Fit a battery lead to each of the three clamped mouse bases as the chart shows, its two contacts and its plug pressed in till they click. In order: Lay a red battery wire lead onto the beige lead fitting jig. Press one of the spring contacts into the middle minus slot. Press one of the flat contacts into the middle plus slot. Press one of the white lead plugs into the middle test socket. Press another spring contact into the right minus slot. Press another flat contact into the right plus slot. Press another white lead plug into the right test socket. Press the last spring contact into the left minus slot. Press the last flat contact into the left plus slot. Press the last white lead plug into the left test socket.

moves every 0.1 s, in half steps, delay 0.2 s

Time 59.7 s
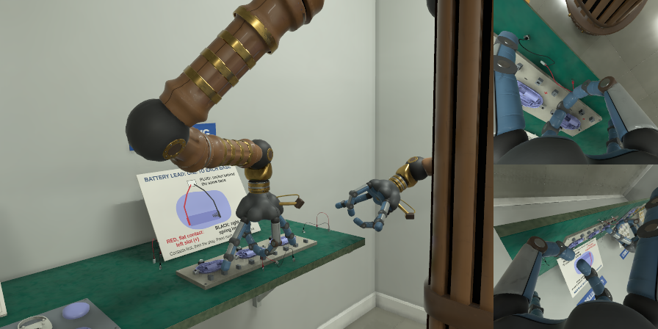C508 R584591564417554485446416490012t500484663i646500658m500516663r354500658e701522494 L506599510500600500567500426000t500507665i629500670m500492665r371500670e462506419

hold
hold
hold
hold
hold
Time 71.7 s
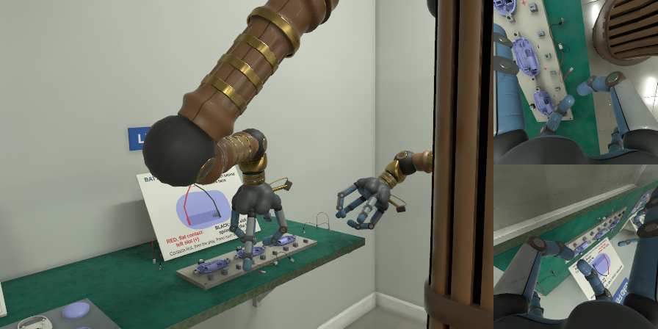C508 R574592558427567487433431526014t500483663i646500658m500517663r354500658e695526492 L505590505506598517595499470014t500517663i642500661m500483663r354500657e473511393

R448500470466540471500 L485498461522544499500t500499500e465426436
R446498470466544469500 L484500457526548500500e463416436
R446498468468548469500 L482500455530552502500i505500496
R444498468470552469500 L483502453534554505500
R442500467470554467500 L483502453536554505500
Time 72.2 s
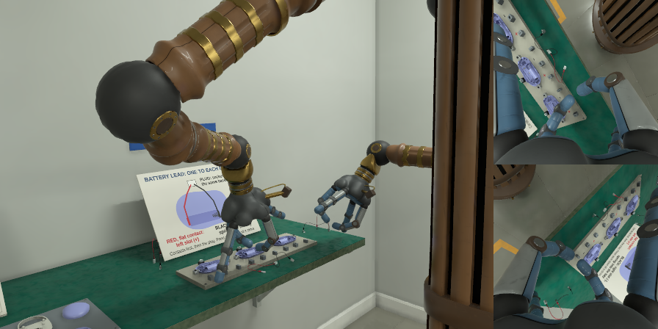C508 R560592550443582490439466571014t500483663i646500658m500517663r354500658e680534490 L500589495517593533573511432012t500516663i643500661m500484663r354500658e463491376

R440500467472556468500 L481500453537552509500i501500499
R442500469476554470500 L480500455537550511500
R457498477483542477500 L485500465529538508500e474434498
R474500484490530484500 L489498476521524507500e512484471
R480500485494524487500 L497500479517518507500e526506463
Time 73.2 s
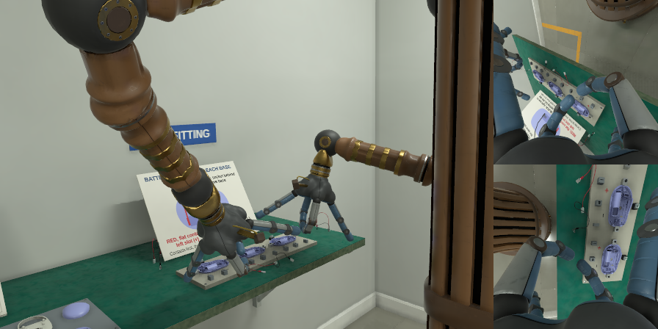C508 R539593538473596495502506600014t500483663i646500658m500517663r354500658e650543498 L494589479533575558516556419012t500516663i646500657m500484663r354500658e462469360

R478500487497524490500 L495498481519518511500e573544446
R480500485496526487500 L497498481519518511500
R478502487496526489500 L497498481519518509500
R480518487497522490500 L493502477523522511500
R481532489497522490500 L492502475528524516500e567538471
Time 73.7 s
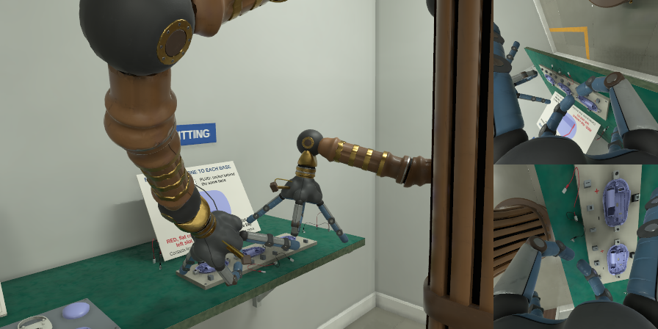C508 R532594535483598497527508596014t500483663i646500658m500517663r354500658e640544502 L492589473538567564497570429012t500516663i646500657m500484663r354500658e479479347

R481534489497520492500 L492500473530522517500e531512484
R489530492499512496500 L490500474526520516500e507498495
R496526497 L491500480520516513500e500498498
R502516498 L498500488513508508500e500500500
R506504499500500500500
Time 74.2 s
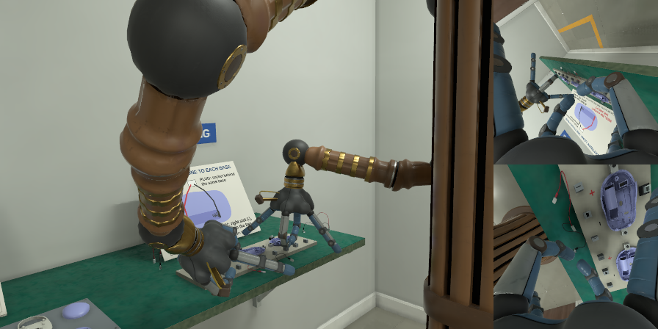C508 R528603533489599497541507591014t500483663i646500658m500517663r354500658e634544504 L488589467542556571474583451012t500516663i646500657m500484663r354500658e488483343

hold
L502498500
R502500500
hold
L504500501500502500500
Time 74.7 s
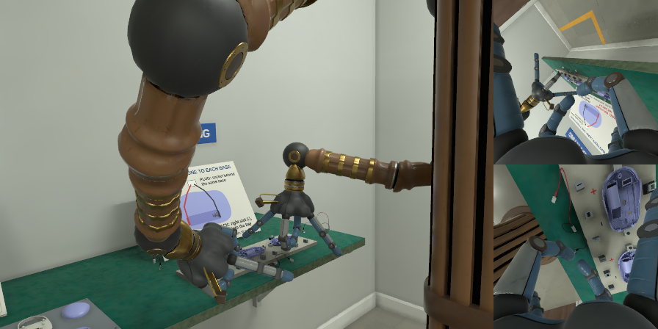C508 R528604532489599497541507591014t500483663i646500658m500517663r354500658e635544504 L488589466542555572472584453012t500516663i646500657m500484663r354500658e488482343

R504498503 L506500501
hold
R504500503
hold
hold
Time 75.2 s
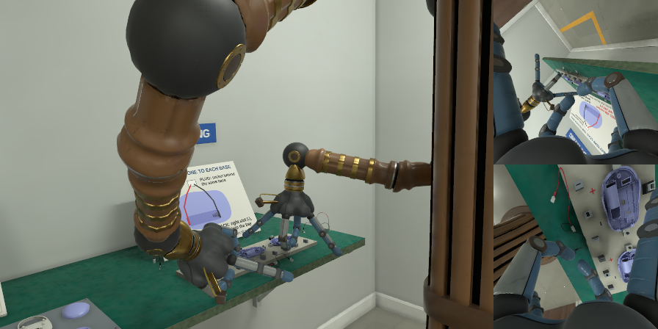C508 R528604533489599497541507591014t500483663i646500658m500517663r354500658e635544504 L489590467543554572472584453012t500516663i646500657m500484663r354500658e488483343

R502508498508500499500
R500518500516500498500
R498528500518500499500
R498532500518500499500
R500532500
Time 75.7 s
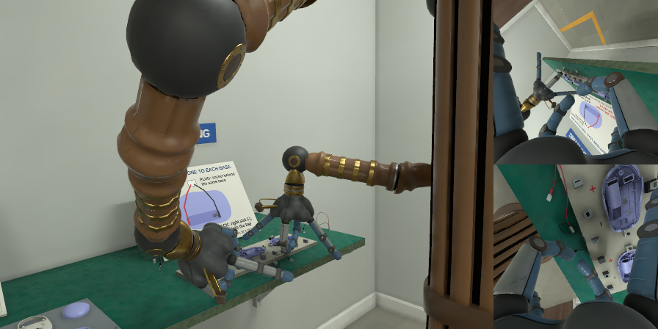C508 R528608533491599506541498591014t500483663i646500658m500517663r354500658e635544504 L489590467543555572472584453012t500516663i646500657m500484663r354500658e488483343

R502524500504500501500
R504514501
R502506498500500500500
hold
R502500500
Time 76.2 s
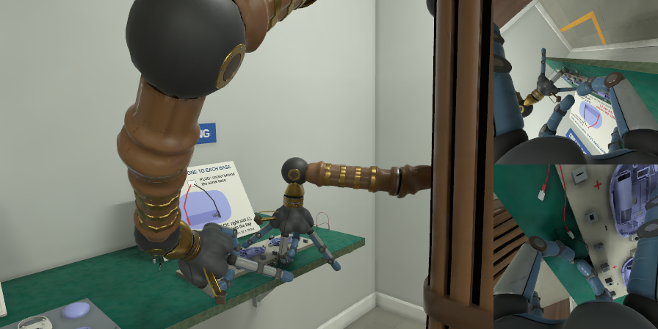C508 R527614533492599511541493591013t500484662i646500658m500517663r354500658e635544504 L489590467543555572472584453012t500516663i646500657m500484663r354500658e488483343

Rt500500501
hold
Rt500502501m500497500
Rt500504501m500495500
Rt500505500m500495500
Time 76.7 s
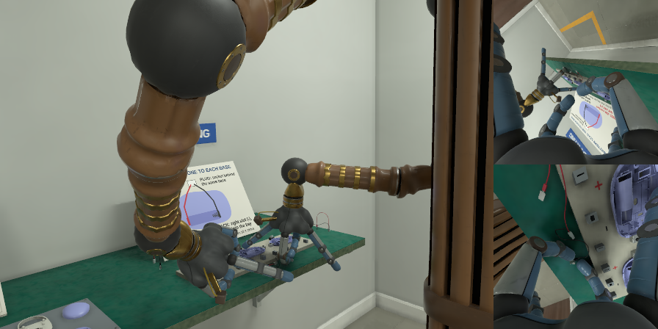C508 R527614533492599511541493591012t500485663i646500658m500516663r354500658e635544504 L489590467543554572472584453012t500516663i646500657m500484663r354500658e488483343

Rt500505500m500494500
Rt500505500m500494500
Rt500504500m500494499
Rt500501499m500498498
Rt500501497i496500503m500497496r504500503
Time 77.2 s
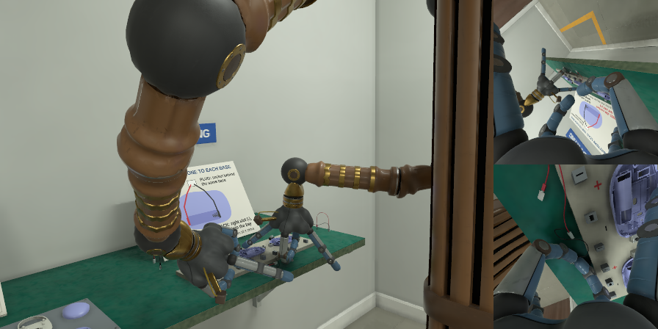C508 R527613534492599511541493591000t500491664i646500658m500510664r354500658e635544504 L489590467543554572472584453012t500516663i646500657m500484663r354500658e488483343

Ri494500505r506500505
Rt500503498i494500505m500495497r506500505
Rt500503499i498500502r502500502
hold
hold
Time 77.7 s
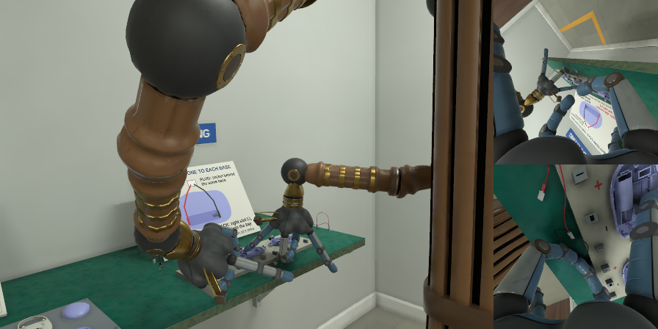C508 R527614533492599511541493591000t500491662i636500666m500509663r364500666e635544504 L489590467543554572472584453012t500516663i646500657m500484663r354500658e488483343

R504496501t500503498i499500500m500495497r501500500 L501496506494492501500
R504492501i498500502m500494496r502500502 L498494514488486500500
R502490500t500504498i496500503r504500503 L498494516486484500500
R502488500i493500505r507500505 L498494516486482500500
R502488500i495500504r505500504 L500494516486482500500
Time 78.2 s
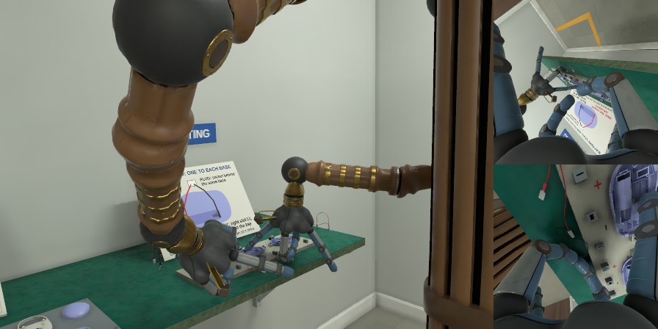C508 R528613533492599511541493591000t500491663i635500666m500509663r365500666e635544504 L488589469537560571476580445012t500516663i646500657m500484663r354500658e483478344

R502488500 L500494516486484502500e461470517
R502488500 L500494516488484502500e483486508
R502484498i501500499r499500499 L498494514490484503500e493496505
R504480499 L500494512492484501500e500500502
R504476501 L500494512492484501500e502504500
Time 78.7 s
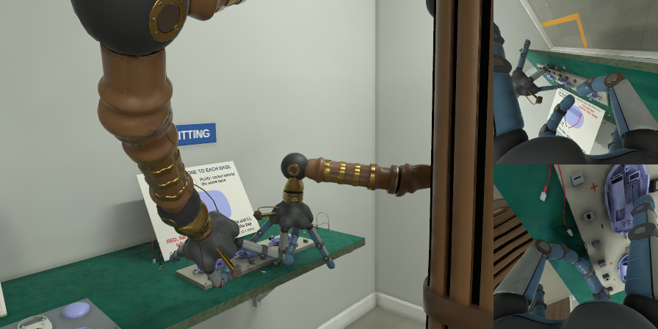C508 R527609533492599511541493591000t500491663i630500670m500509663r369500670e635545504 L486588473525569568486572432012t500516663i646500657m500484663r354500658e474471348

R502476500i498500501r502500501 L500494514492484501500e513514496
R500478500i496500502r504500502 L502494516492486501500e541536482
R502478500 L500496512492486501500e560550476
R504478499i496500502r505500502 L498496512492484501500e557548482
R501474496498506500500i495500503r505500503 L498496516492480503500e544542492
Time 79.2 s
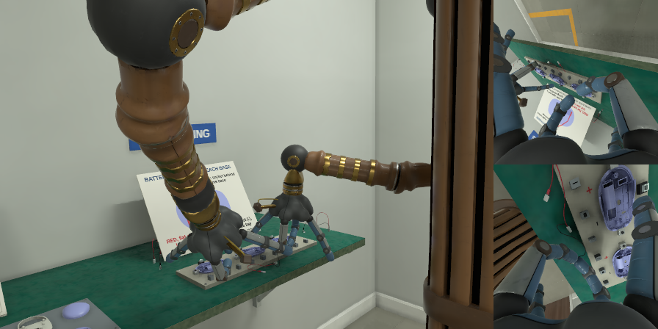C508 R527603534492599511541493591000t500491663i628500671m500509663r372500671e635545504 L485588477516574566496567426012t500516663i646500657m500484663r354500658e482478344

R497472495496514499500i495500503r506500503 L499496522489474504500e526534504
R495472495496520499500 L496496526489472504500e514532512
R495472491494522499500 L498494530489470504500e512538516
R492476489492528497500 L503496537491464505500e519554525
R490484486492534497500 L507496548491458507500e529574539
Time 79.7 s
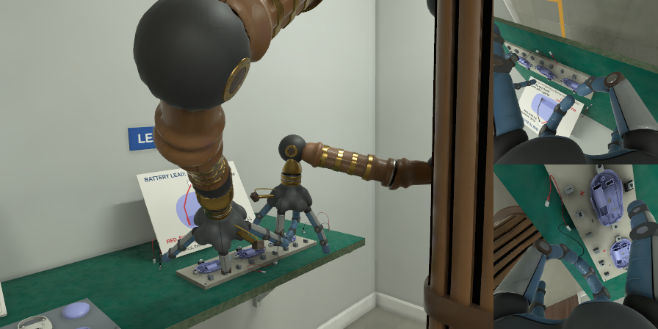C508 R526596532493599509553496585000t500491663i622500674m500509663r379500675e632544505 L483587483499580560513560421012t500516663i646500657m500484663r354500658e489488346

R490490484490538497500 L512500554493458507500e529584553
R488494484490542497500 L524506560495468507500e513576563
R488496484490542497500 L528508555497480506500e497556560
R490498486492534497500 L525508536500490502500e488530543
R495500491494522497500 L520506517e489512523
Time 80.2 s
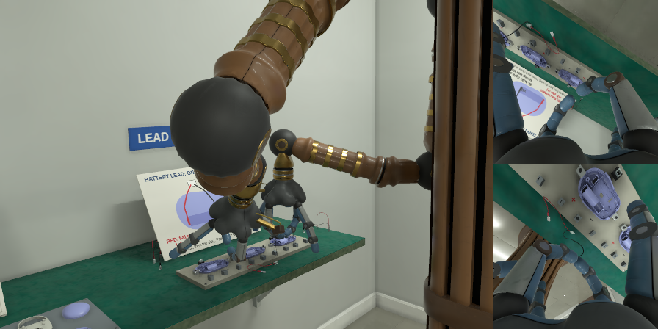C508 R523593528499600502581500559000t500491663i622500674m500509663r379500675e624544508 L486588497476582552534557426012t500516663i646500657m500484663r354500658e493507360

L511502506e493504509
Le497500504
hold
R502498500
L504500503
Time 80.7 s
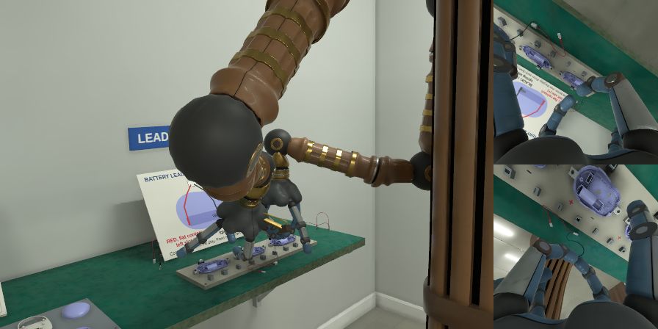C508 R522593526500600500586500551000t500491663i622500674m500509663r379500675e622544509 L487589499476582552535557426012t500516663i646500657m500484663r354500658e492508362

L505500505e484496510
L507502509e475496517
L508504515e476500523
L509504522e478504529
L511504524e478506529
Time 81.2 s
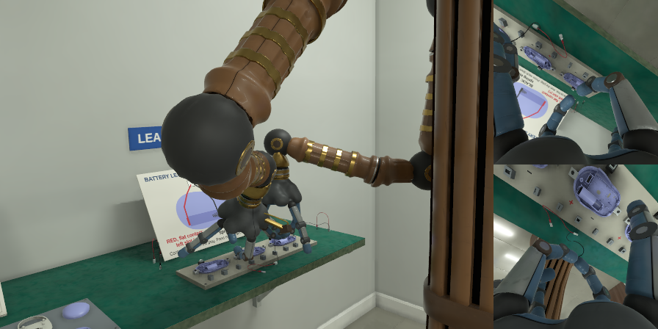C508 R522593526500600500586500551000t500491663i622500674m500509663r379500675e622544509 L488590502476582552535557426012t500516663i646500657m500484663r354500658e488508366

L511504522e480506529
L509504522e480504529
L509506520e480502527
L506510511e480498523
L505512505e479494517
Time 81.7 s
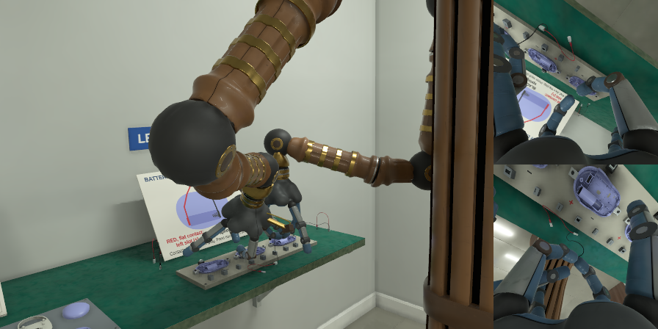C508 R522593526500600500586500551000t500491663i622500674m500509663r379500675e622544509 L490592508476582552535557426012t500516663i646500657m500484663r354500658e483509373

L504512503e480492515
Rt500503498m500495497r499500500 L502512500e486496512
Rt500502498i502500498m500496497r496500498 L500512500e495500507
Ri505500497r494500497 L500512502e499504506
Ri507500496m499496497r493500496 L501512504
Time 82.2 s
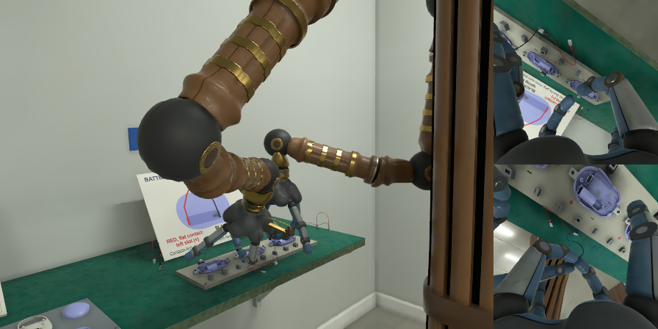C508 R522593526500600500586500551000t500491663i622500674m501509663r378500674e622544509 L490595509476582552535557426012t500516663i647500656m500484663r354500658e479508377

Ri506500496r494500496 L501512504
L497512506i498499502
Ri503500498r497500498 L497510508i497499502
L497508508i497499502
L499504508i497498502
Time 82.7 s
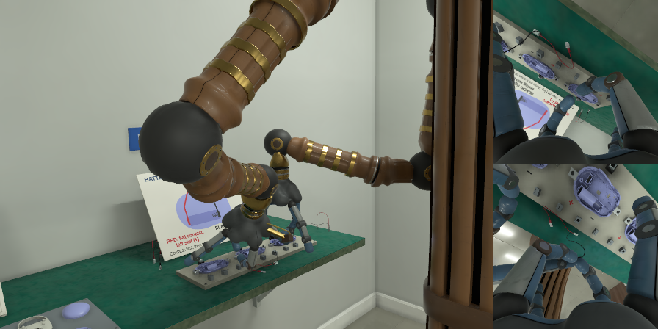C508 R522593526500600500586500551000t500491663i629500669m501509663r370500669e622544509 L489599510476582552535557426012t500516663i647501656m500484663r354500658e479510378

Rt500503498i499500501m499495497r501500501 L501502506i497498502
Ri497500502r503500502 L501500504i499497501
Rt500504497i495500503m499494496r505500503
Ri494500503r506500503 L504498499
Ri494500503r506500503 L507496495500498500500i500497501
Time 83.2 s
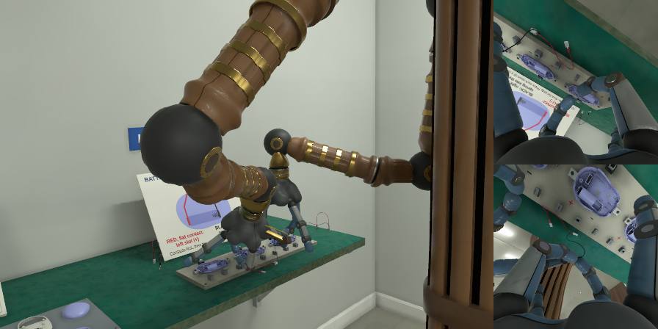C508 R522593527500600500586500551000t500491663i629500670m502509663r372500670e622544509 L489600511476582552534557426012t500516663i645501658m500484663r354500658e479510380

L509496491
Rt500503498m499495497 L510498487i498498502
Rt500502499i501500500m499497498r498500500 L508500489i499499500
Ri504500498m499497498r495500498 Li501501499
Ri506500497r494500497 Li503502498
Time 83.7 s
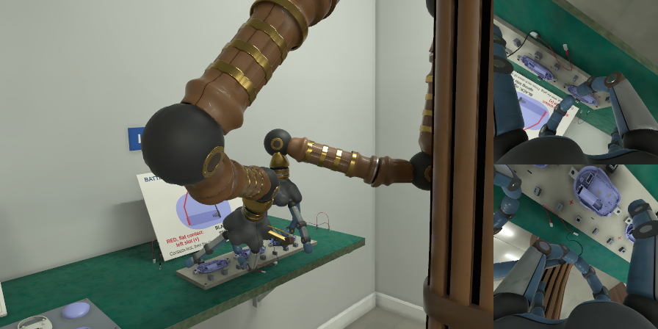C508 R522593526500600500586500551000t500491663i623500673m501508662r376500673e622544509 L490600509475582552535558426012t500516663i643498660m500484663r354500658e480510378

Ri505500497r496500497 L504498501
hold
Ri503500498r498500498
Li502500498
L505498495i502500498
L508494489
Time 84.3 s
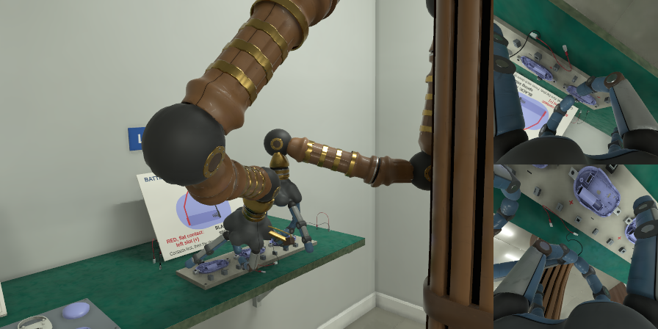C508 R522593526500600500586500551000t500491663i630500669m501508662r370500669e622544509 L490600509476582552535557426012t500516663i644500659m500484663r354500658e480510378

L513486484
L513486484i503500497e480480499
Le473480508
hold
Rm499497498 L502498500
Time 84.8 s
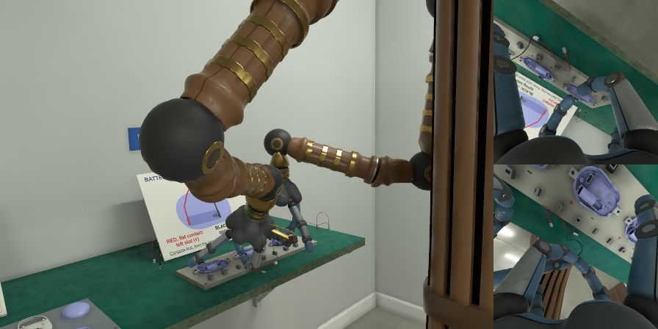C508 R522593526500600500586500551000t500491663i631500669m501508662r370500669e622544509 L492598505475582552535557426012t500516663i644500659m500484663r354500658e477507376

Ri499500501r500500501
Rr501500501
Rt500503498i498500501
R502502502i498500501m499496498r502500501
R497508508i498500501r502500501
